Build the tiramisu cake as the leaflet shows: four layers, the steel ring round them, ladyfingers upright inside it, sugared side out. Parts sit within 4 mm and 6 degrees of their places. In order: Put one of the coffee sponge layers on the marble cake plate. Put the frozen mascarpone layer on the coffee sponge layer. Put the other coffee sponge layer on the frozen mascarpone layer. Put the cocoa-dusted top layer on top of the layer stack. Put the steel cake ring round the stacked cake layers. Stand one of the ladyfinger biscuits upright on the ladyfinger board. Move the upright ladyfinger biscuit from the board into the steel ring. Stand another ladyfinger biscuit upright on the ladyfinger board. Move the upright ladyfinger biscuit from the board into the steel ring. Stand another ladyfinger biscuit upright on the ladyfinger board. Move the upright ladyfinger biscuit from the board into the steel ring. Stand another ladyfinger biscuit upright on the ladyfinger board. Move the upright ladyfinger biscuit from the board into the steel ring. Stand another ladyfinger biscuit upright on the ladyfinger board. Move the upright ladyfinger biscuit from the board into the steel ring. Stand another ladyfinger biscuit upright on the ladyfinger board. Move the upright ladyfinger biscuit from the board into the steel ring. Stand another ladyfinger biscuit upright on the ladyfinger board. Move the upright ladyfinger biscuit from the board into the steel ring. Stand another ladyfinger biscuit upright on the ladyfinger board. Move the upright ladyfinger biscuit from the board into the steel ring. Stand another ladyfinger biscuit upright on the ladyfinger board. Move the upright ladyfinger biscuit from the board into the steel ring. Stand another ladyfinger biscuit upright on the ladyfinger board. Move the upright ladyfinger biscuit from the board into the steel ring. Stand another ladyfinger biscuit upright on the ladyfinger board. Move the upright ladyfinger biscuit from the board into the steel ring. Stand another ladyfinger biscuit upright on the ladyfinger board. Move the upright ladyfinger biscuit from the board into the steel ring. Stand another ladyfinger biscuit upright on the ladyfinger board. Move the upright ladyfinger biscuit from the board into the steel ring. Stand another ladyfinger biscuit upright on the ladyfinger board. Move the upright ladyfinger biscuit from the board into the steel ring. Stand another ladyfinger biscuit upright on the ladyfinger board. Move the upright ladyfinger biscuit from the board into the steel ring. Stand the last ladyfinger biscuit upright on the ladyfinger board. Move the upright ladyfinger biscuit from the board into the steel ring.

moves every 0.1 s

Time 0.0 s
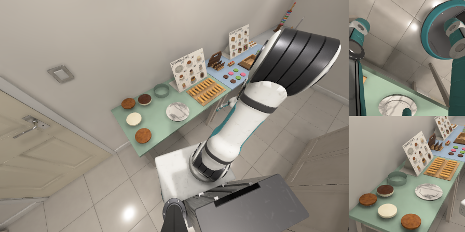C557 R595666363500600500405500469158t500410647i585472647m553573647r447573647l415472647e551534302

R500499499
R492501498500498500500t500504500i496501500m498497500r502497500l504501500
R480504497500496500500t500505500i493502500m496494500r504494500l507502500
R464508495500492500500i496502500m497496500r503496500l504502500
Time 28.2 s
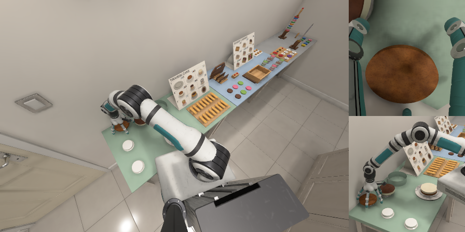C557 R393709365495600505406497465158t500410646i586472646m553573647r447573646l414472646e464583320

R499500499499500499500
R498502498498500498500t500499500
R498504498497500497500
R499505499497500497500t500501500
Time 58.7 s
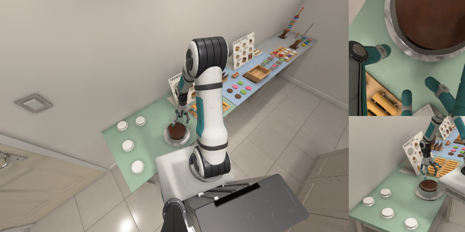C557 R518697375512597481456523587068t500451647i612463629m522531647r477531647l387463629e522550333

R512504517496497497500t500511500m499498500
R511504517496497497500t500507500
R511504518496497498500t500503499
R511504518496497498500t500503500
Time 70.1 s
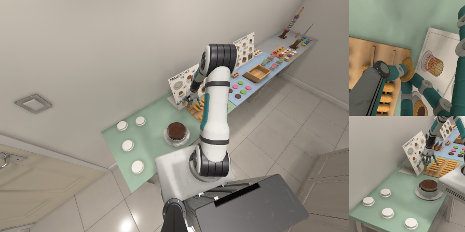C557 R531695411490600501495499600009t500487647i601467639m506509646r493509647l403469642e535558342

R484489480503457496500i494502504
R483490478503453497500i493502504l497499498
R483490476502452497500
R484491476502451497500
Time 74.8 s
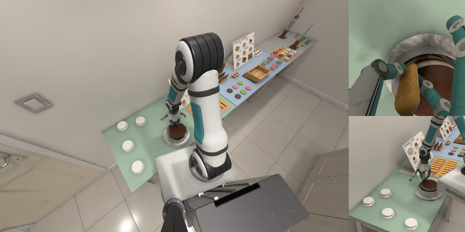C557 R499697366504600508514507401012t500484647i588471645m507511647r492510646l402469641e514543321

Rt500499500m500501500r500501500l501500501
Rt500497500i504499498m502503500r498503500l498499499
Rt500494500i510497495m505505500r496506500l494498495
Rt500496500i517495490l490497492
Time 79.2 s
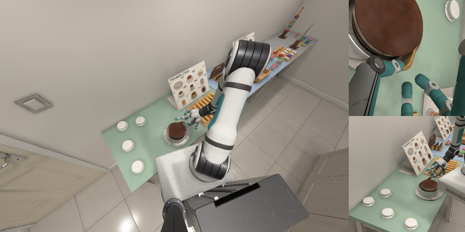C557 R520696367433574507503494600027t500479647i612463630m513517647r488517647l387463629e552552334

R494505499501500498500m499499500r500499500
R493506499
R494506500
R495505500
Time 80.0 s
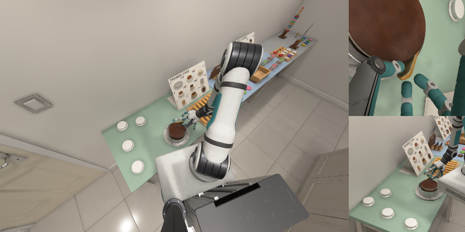C557 R516700367435575507503493600023t500481646i612463630m511516647r488516647l387463629e550554337

Rm499499500r501499500
R500499498t500502499m498497499r502498499l501500501
Rt500505497i498501502m497495497r504495497l504501503
Rt500502500i501500499m498497500r502497500l500500499
Rt500502502i501500499m498497501r502497501l499500499
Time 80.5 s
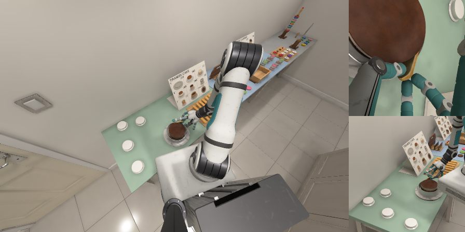C557 R516700367435575507503493600015t500484645i612464630m509512646r491512646l389464631e550554337

Rt500501502
Rt500504500m497496500r503496500
Rt500506500m497495500r503495500
Rt500501500m499498500r503495500
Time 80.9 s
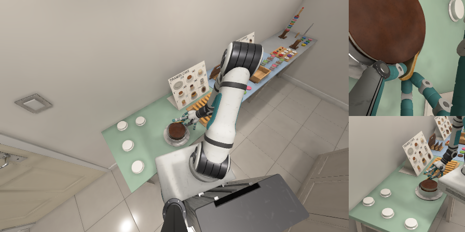C557 R516700367435575507503493600010t500486648i611464631m507510648r493510648l387464629e550554337

Rt500502499m498498499r502498499
Rt500506497i501500499m496495497r503497497l501500501
Rt500510495i498500501m495493495r504495495l505502505
R501499499t500511494i495501504m494492494r505493495l506502505
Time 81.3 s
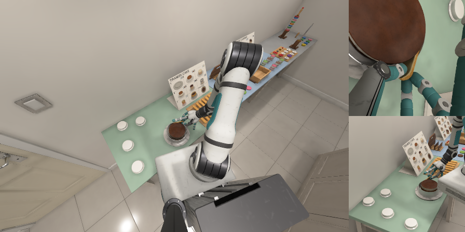C557 R516700367435575507503493600008t500487647i608465633m507509648r493509647l390464632e550554337

R502498499i494502505l506502505
R503496499i495502504l506502505
R504494498i497501502l506502505
R506493498i498501501l506502505
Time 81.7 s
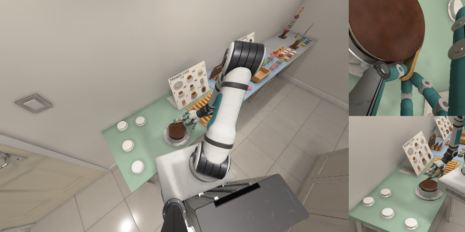C557 R517698367435575507503493600008t500487647i599468641m507509647r493508647l397467638e550553336

R507491499
R507488499
R506486499
R504484501
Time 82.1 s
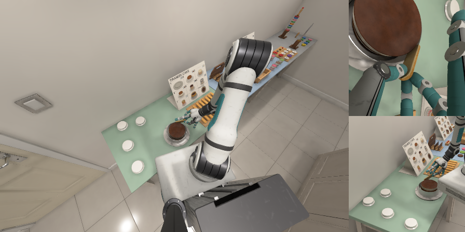C557 R520693367435575507503493600008t500487647i595469643m507509647r493508647l400468640e551550332

R502484502
R501485503
R501488502
R500491501
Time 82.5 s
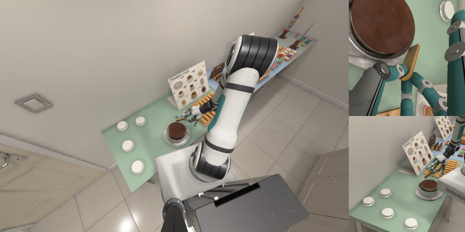C557 R520688368435575507503493600008t500487647i595469643m507509647r493509647l400468640e549546327

R500495500
hold
hold
R498497501496497498500
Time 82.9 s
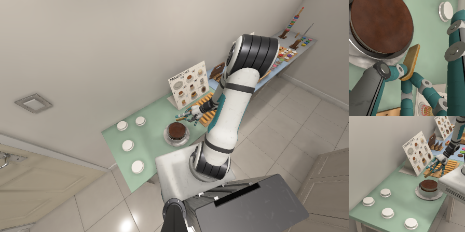C557 R520687368435576506503494600008t500487647i595469643m507509647r493509647l400468640e549546327

R494494504491493496500
R488492508485489491500i504498497m494492495r506494496
R484490509482486484500
R480489509484486477500
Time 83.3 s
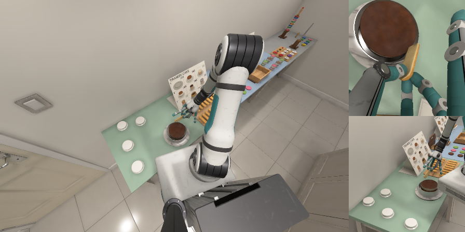C557 R515684371451584478486517598008t500487647i595469643m507510648r494509647l400468640e541546328

R478489507488487472500
R477490503494488469500
R477491500500489467500
R477492496508491468500
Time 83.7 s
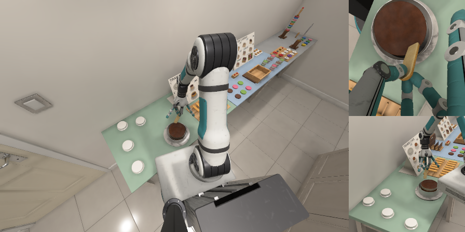C557 R506680372499595468482531593008t500487647i595469643m507510648r494509647l400468640e524544327

R478493493515492471500
R481495490521493476500
R484497489525493482500
R488501489523494489500
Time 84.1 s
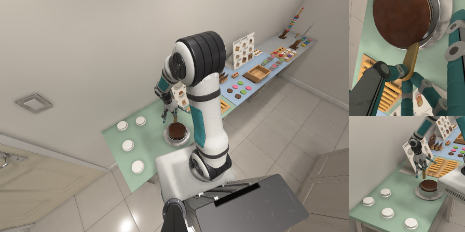C557 R499679369532595501478507597008t500487647i595469643m507510648r494509647l400468640e512540315

R493504492519496496500
R497505495511498499500
R500502498504499500500
hold
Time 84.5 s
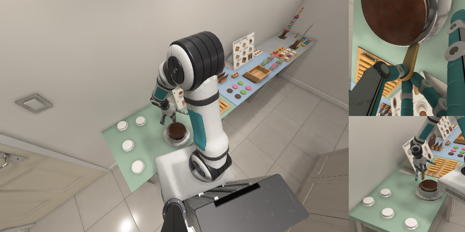C557 R497680368534593515475494597008t500487647i595469643m507510648r494509647l400468640e509539311

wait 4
R502499499m493491494r505494496
hold
R502499500
hold
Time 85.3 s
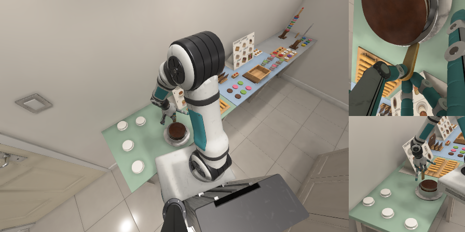C557 R498680368534593515475494597008t500487647i595469643m507509648r494509647l400468640e510538311

hold
R502502498503500500500
R502505497506500501500
R502507496
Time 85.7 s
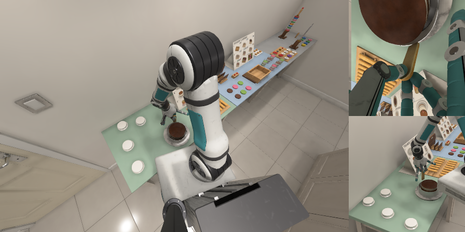C557 R498681368534592519475490596008t500487647i595469643m507509648r494509647l400468640e509538310

R502510496
R502513497
R502515498
R501515499502500501500
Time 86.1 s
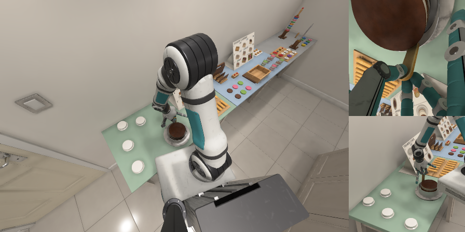C557 R498687367534592519475489596008t500487647i595469643m507509648r494509647l400468640e507541313

R501515499503500501500
R501516498
R501516498
R501513500t501508495
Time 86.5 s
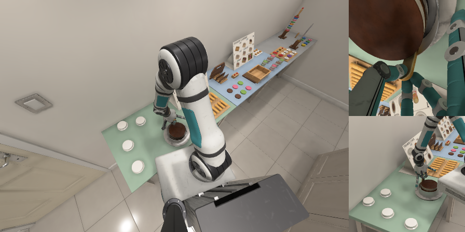C557 R498694367533592522475486596008t500487647i595469643m507509648r494509647l400468640e503544318

R501509500499500500500
R502505500
R501503500
hold
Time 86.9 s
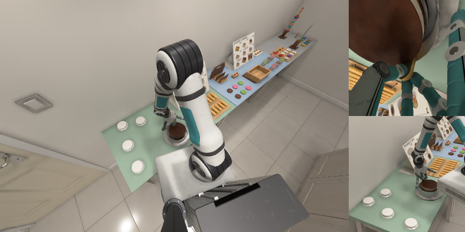C557 R498697367533592521475487596008t500487646i595469643m507509647r494509647l400468640e502546320

hold
hold
Rt501506497i504499498m494494495r503495497
Rt500502499i501500499m498498499r501498499
Rt500499500i499500500m501500500r500501500
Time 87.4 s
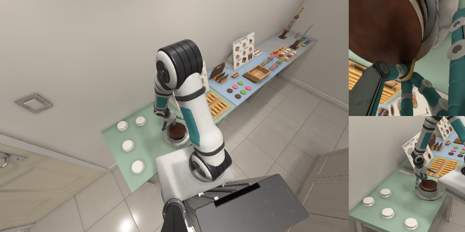C557 R498697367533592521475487596008t500487647i597468642m507509647r494509647l400468640e502547320

Rm501501500r500501500
Rt500499500i497501502r500501500
Ri499501501m501501500r499501500
Rt500497500i501500500m502503500r497503500l498499498
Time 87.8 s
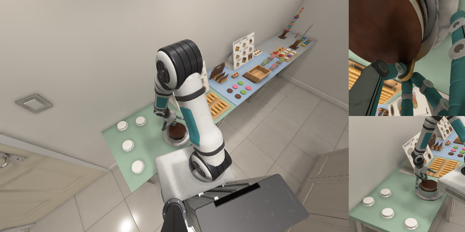C557 R498697367533592521475487596012t500485647i594469644m509511648r493510647l400468640e502547320

Rt500493499i508497495m504506499r494507499l494498496
Ri513496490l491497493
Rt500497500i510497493r497504500l492497494
Rl496499496
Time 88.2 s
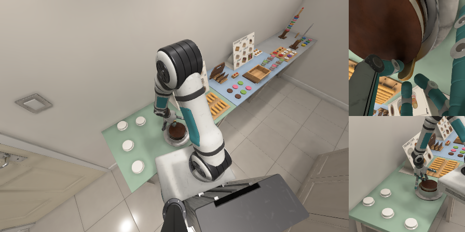C557 R498698367533592521475487596025t500479646i604466637m512516647r488516646l394465635e502547320

Ri509497492l496499496
Rl494498494
Ri506498495
hold
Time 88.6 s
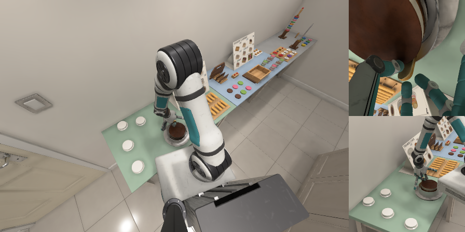C557 R498697367533592521475487596026t500479647i612463630m512517647r488516647l389464630e502547320

R501497499t500499500m501501500r499502500
R501487499501499499500t500495500m503504500r497504500
R503476499503499498500t500492500i501500499m505507500r495507500l499500500
R509474501502498496500t500490500m506509500r494509500
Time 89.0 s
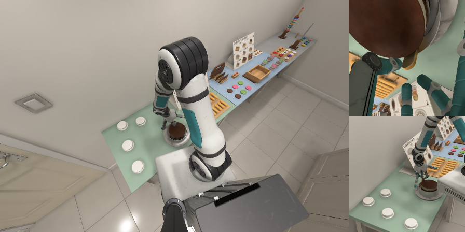C557 R499691367535591524474485595037t500473647i611464631m516521647r484521647l387463629e504543317

R518478504498497493500t500489500i502499498m506509500r493509500
R532487510490496490500
R544497514483495488500t500496500i502499498
R551503517478494489500i501500499
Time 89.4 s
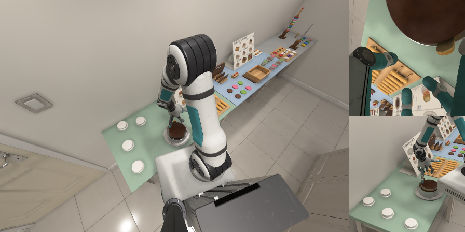C557 R514687371547588510466507594055t500464647i613463629m521528647r479529647l387464629e509543319

R551506517476495491500r500501500
R551508517475497494500
R550510518475498498500
R549513518475498502500
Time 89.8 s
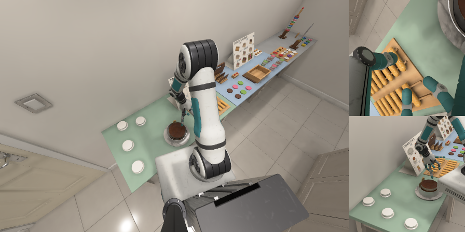C557 R536691378552583480463543582056t500464647i613463629m521529647r479529647l387464629e516552334

R549515518475499504500
R547520517477499508500
R543525515479500510500
R531526510486500508500
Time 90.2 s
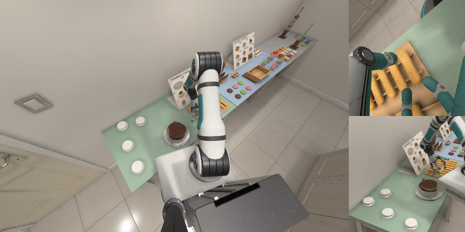C557 R554700384541578452456563564056t500464647i613463629m521529647r479529647l387464629e529568350

R518524506492500506500
R507514502
hold
R500499499
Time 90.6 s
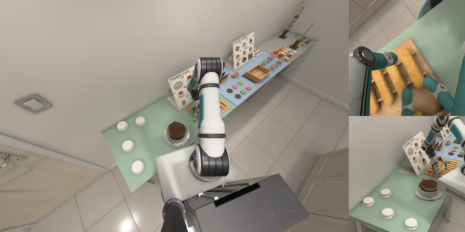C557 R557705385539577449453564561056t500464647i613463629m521529647r479529647l387464629e533576355

hold
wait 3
R499499499
hold
hold
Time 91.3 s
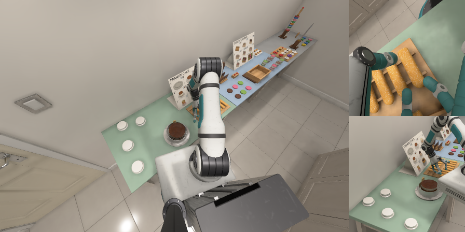C557 R557705385539577449453564561056t500464647i613463629m521529647r479529647l387464629e533576355

hold
R502506497
R503512495
R503512495499501500500
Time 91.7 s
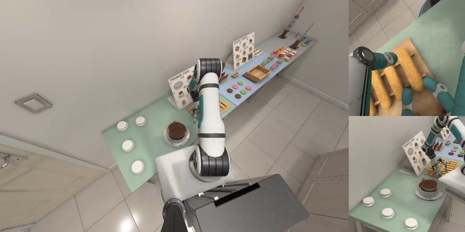C557 R558709384539577449454564561056t500464647i613463629m521529647r479529647l387464629e533578356

R502509496
R502507497
R501504498t500502500m499498500r501498500
R500502499r501499500
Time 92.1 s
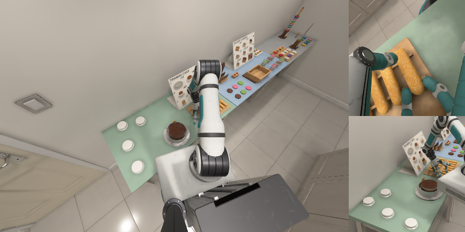C557 R558711383538577448454564561054t500465647i613463629m520528647r480527646l387464629e534580357

R500502499t500505499i496501503m497496499r502497500l502500502
R500502500t500506498i494502505m497496498r503497499l505501505
R500502500t500504499i494502505m497497499l507502506
R499501499t500503499i494502505m498497499l507502506
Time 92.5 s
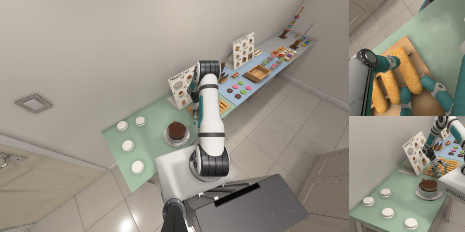C557 R558712384538577448454564561045t500470645i607465634m519524646r481524645l392465634e533581357

R499501499i494502505r503499500l506502505
R500500499t500502499i494502504m497498499r503499500l505502504
R500498499i494502504l503501502
R500490499501500500500i494502504
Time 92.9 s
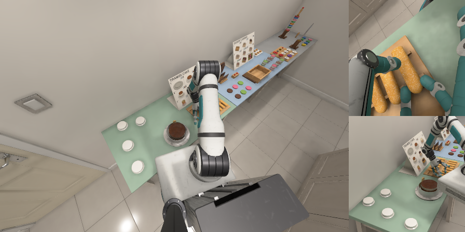C557 R557712384538577448454564561042t500472644i600468639m519523645r481523645l398467638e533581357

R500481499503501500500t500501500i494502504l502501501
R500473498510505503500i494502503r503499499l503501502
R500471497519509507500l504501503
R499476496526512510500m497498499l504501503
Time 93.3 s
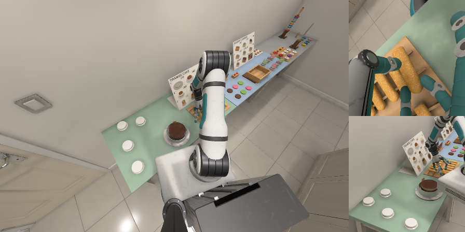C557 R557701384529588462457547577042t500473644i593470643m519523645r481523645l401468640e535567349

R498485495530515511500l502501501
R497492496532516511500l499500499
R496496497532517511500l499500499
R495500498531516510500l502500501
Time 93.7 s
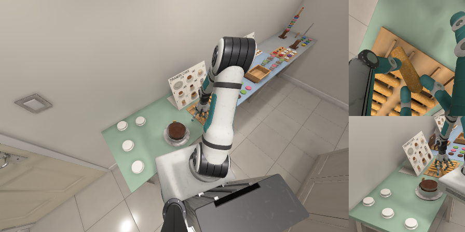C557 R555699384510599503475499597041t500473644i593470643m518522645r481523645l402468641e541549333

R494502499530515508500
R494503500530515507500l503501501
R495504501529514506500t500501500l502501501
R495506501528512505500l502501501
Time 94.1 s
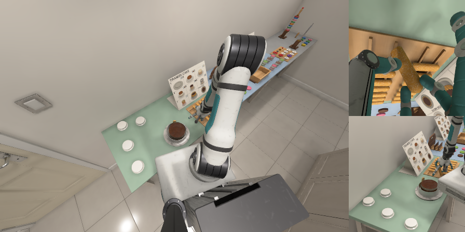C557 R552700386506590544498456590041t500474644i593470643m518522645r481523645l405469642e543546329

R494506502527510503500
R494506503526509502500r504499499
R495506503522507502500
R496505502518505501500
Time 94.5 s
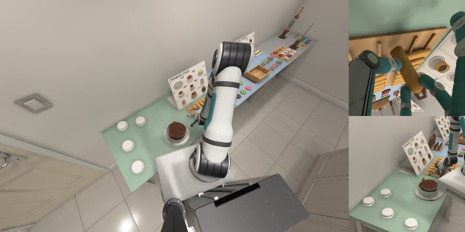C557 R550702388511570571510428569040t500474644i593470643m519522645r481522645l406470643e543555339

R498503501511503500500
hold
hold
hold
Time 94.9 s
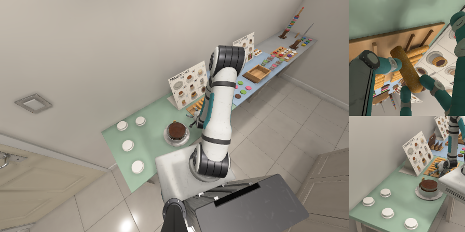C557 R550703388512565575511424564040t500474644i593470643m519522645r481522645l406470643e543560344

hold
hold
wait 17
R501502499502500501500
R501504499504500502500
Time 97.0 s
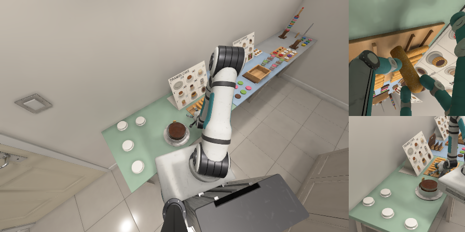C557 R550703388512564576511423563040t500474644i593470643m519522645r481522645l406470643e543561344

R501505500504500501500
R500505500
R500504499
R500503498r503499500
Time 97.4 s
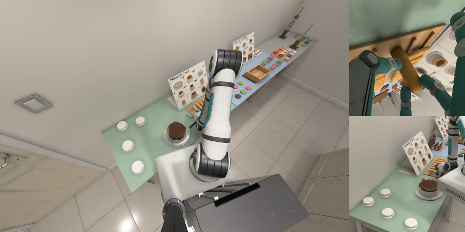C557 R550705388511562578512421561040t500474644i593470643m519522645r481522645l406470643e544565347

Rt500499501i505498497m497500500r503500500l495498497
R500501499t500495502i511497494m499503501r501502501l487496492
R500502498t500491502i517495489m502507501r498506501l485495490
R500503497t500495502i512496491m500503501r500503501l488496491
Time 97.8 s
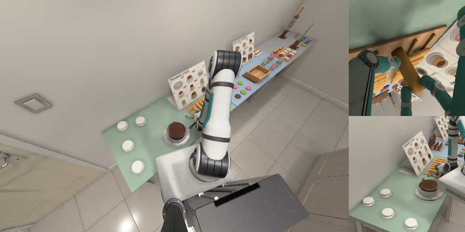C557 R550706388511562578512421561047t500469646i604467637m519525646r481525647l395466636e545566348

R500503497t500495500i509497492m502505500r498505500
R500503496t500494500m504505500r497505500l495499496
R500502496t500493500m504505500l497499497
R500501497
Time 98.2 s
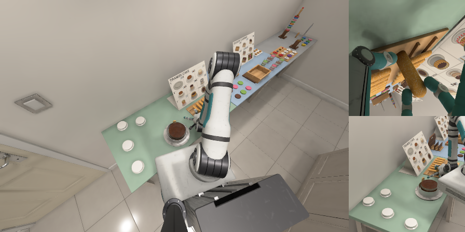C557 R550708387511562578511422561060t500462647i612464629m522531647r478531647l389464631e545568349

Rt500498500r499502500l498499498
hold
hold
hold
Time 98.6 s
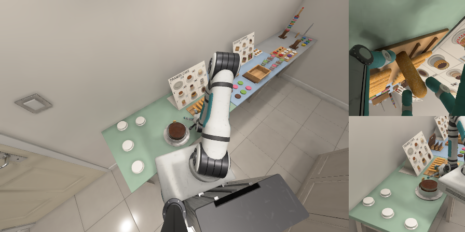C557 R550708386511562578511421561064t500460647i612464629m523532647r477532647l388463630e545568349

hold
R500497500495500502500t500499500m501501500r499501500
R500494502489500504500
R501490504483500505500
